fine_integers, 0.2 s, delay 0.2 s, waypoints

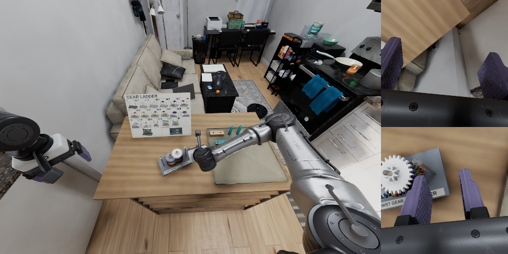R 473 -286 148, 67 -23 -71, -33 -94 0, 36. L 585 137 376, 0 0 -100, 0 100 0, 94. Base. Head -40 50. Camera 219 -49 751, 49 -41 -77, -64 -77 0
47294,-28552,14809,27520,-4643,11399,3647,58501,13687,37558,9,-31413,13,9400,0,0,0,-6972,8725

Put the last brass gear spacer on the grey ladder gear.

42960,-36953,12862,27510,-4656,11370,3647,58530,13704,37466,8,-31414,2,9400,-20,20,2,-6957,8724
